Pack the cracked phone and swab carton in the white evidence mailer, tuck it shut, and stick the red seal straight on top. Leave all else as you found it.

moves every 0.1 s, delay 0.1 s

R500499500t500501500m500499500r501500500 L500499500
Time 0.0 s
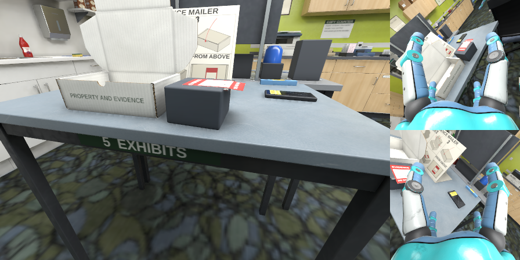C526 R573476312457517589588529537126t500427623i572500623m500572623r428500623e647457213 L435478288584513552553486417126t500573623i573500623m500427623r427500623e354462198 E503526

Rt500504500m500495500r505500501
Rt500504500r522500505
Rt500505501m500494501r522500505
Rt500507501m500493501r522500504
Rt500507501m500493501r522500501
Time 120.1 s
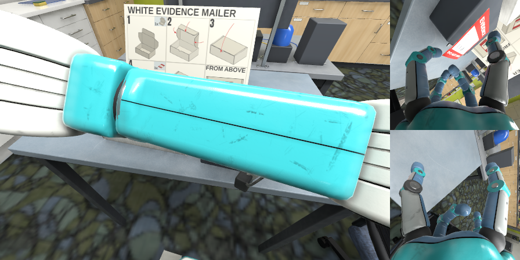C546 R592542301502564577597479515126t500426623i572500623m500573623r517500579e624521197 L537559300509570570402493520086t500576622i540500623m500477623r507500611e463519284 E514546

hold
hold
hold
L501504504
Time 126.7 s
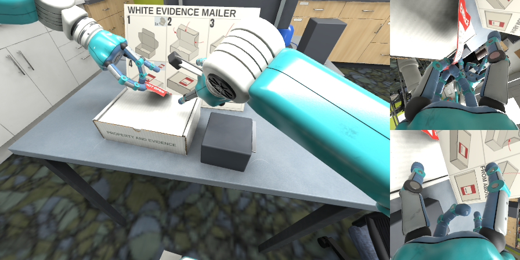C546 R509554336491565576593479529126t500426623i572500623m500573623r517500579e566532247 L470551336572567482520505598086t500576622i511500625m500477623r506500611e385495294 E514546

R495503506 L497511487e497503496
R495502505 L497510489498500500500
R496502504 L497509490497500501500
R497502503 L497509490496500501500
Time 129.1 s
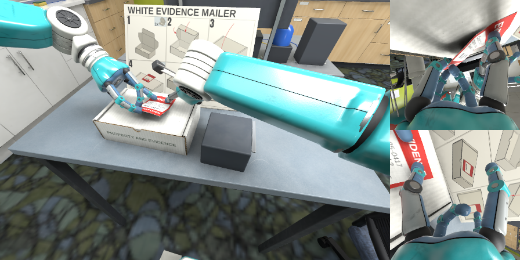C546 R498563349490564576594480529126t500427623i572500623m500573623r517500579e556520260 L468561328567565464518533593086t500576622i511500625m500477623r506500611e389499295 E514546

R504517501t500497499e498498502 Lt500501499r501500499
R504519501t500498500e496498502 Lt500506497
R504519500t500500501e494498501 Lt500508496
R503518500e491499500 Lt500505498r503500498
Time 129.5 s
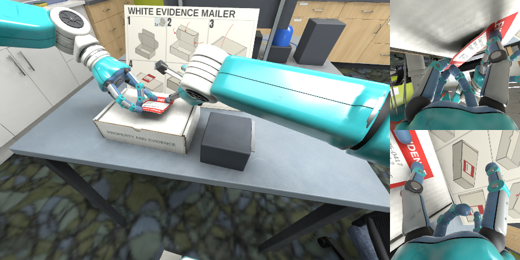C546 R498564350486563576594485530126t500426623i572500623m500573623r517500579e557519262 L468561328566564462518535592088t500579621i510500625m500477623r506500611e390500296 E514546

Rt500499500 Lt500501500r504500498
R502517500500502491500t500496498 Lt500497502r505500498
Rt500492495
Rt500488492
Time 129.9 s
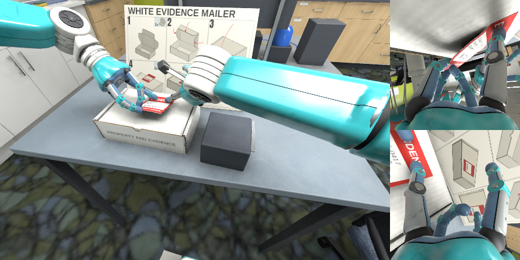C546 R498564350485563576595487529126t500424622i572500623m500573623r517500579e558519262 L468561328566565462518535592091t500581620i511500625m500477623r506500611e390500296 E514546

Rt500486491 Lt500494502r501500499
R499514498t500488493 L499502501t500494501r502500498
R498512497t500495497 L499504500t500495500
Rt500503502 Lt500500499r504500498
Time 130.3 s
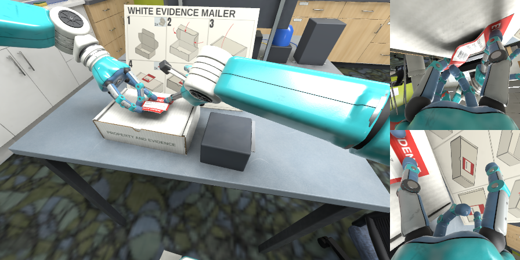C546 R499565351486563576595486528126t500417619i572500623m500573623r517500579e558519262 L468561328567565463518535592087t500577621i510500625m500477623r506500611e390499296 E514546

Rt500508504 L499503499t500504499
Rt500511506 Lt500497503r506500497
Rt500512506
Rt500511505 Lt500498502i500500499r494500507
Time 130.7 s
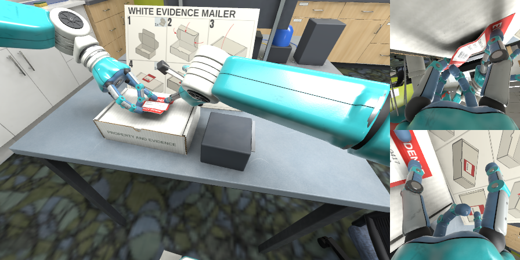C546 R498564350486563576595486529126t500423622i572500623m500573623r517500579e558519262 L468561328567565463518534592088t500578621i511500625m500477623r506500611e390500296 E514546

Rt500508504 Lt500502500i509500500r486500508
Rt500501501 Li509500500r488500505
Rt500496498 Lt500503498i509500500r490500502
Rt500494496 Lt500505497i509500499r489500503
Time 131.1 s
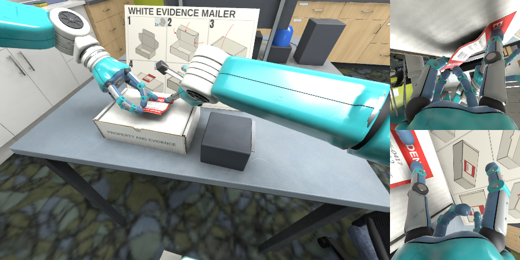C546 R498564350486563576595486529126t500424623i572500623m500573623r517500579e558519262 L468561328567565463518534592089t500580621i515500624m500477623r496500617e390500296 E514546

Rt500495495 Lt500505496i509500499r487500504
R501513499t500496494 Li510500500r486500504
Rt500498495 Lt500502497i514500502r486500503
Rt500498499
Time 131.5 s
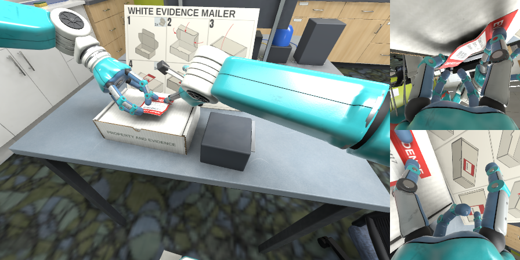C546 R498564350487563576595486528126t500421619i572500623m500573623r517500579e557519262 L469561328567564463518534592091t500582619i519500623m500477623r484500620e390500296 E514546

Rt500508506
Rt500515509 Lt500494504i502500502r495500500
Rt500515508 Lt500486509i500500503
Rt500516508 Lt500485509i497500502r498500500
